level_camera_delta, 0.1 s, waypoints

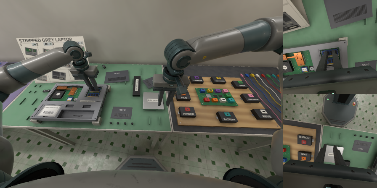R 110 425 280, 0 100 0, -100 0 3, 30. L -305 500 440, 0 100 0, 100 0 -3, 20. Base. Camera 559, 0 78 62, 100 0 0

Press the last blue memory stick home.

R501500500500500500500 L501510500500501500500 B500499500
